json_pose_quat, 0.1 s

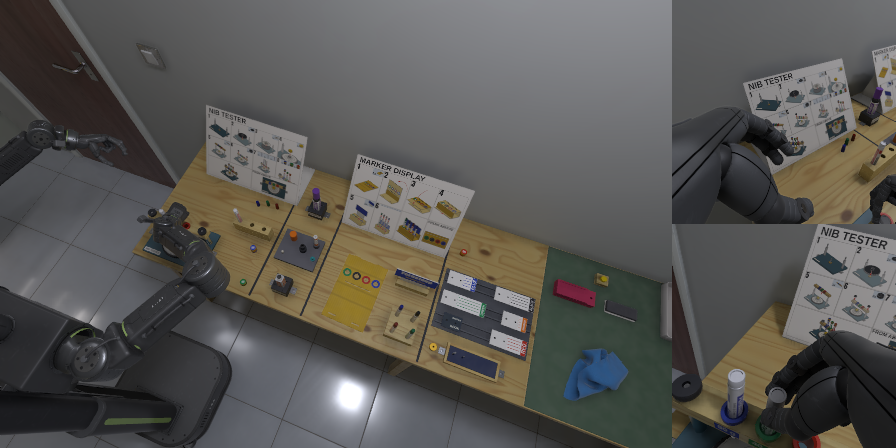R 551 -5 161, 0 50 -87, 100 -1 0, 9, tips 13 25 105, 20 45 106, 5 48 105, -8 35 50, -18 34 45. L 611 155 350, -16 -62 -76, -97 26 0, 41, tips 13 -13 105, 20 -66 106, 5 -66 105, -9 -34 55, -18 -32 50. Base. Camera 165 -775 1382, 41 16 -90, 36 -93 0
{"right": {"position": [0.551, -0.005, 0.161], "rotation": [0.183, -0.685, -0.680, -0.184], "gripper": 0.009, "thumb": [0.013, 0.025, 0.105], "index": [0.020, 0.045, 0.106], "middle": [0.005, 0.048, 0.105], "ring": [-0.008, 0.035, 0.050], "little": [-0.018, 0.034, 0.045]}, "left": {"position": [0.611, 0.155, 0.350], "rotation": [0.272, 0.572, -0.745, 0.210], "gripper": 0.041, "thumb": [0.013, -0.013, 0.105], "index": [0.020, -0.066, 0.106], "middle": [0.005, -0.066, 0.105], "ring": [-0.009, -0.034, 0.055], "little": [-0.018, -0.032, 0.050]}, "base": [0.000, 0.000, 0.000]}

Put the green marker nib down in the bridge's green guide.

{"right": {"position": [0.552, -0.006, 0.161], "rotation": [0.184, -0.683, -0.683, -0.183], "gripper": 0.000, "thumb": [0.013, 0.027, 0.105], "index": [0.020, 0.044, 0.106], "middle": [0.005, 0.047, 0.105], "ring": [-0.008, 0.035, 0.049]}, "left": {"position": [0.611, 0.156, 0.350], "thumb": [0.013, -0.012, 0.105], "index": [0.021, -0.066, 0.106]}}
